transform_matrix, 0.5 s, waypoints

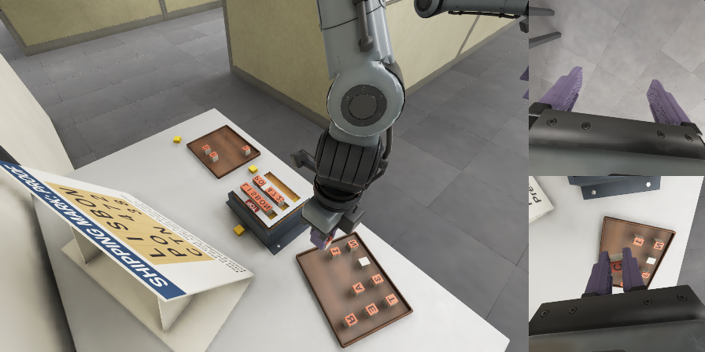R 226 -658 126, 0 0 -100, 28 96 0, 19. L 532 -58 217, 0 0 -100, 0 100 0, 94. Camera 257 -915 561, -34 57 -74, 87 50 -2
right matrix: -0.960 0.279 0.000 0.226 0.279 0.960 0.002 -0.658 0.001 0.002 -1.000 0.126; gripper: 0.019
left matrix: -1.000 0.000 0.000 0.532 0.000 1.000 -0.001 -0.058 0.000 -0.001 -1.000 0.217; gripper: 0.094

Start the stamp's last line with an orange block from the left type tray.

right matrix: -0.722 -0.692 0.000 0.165 -0.692 0.722 0.000 -0.616 0.000 0.000 -1.000 0.152; gripper: 0.009
left matrix: -1.000 0.000 0.000 0.531 0.000 1.000 0.000 -0.058 0.000 0.000 -1.000 0.217
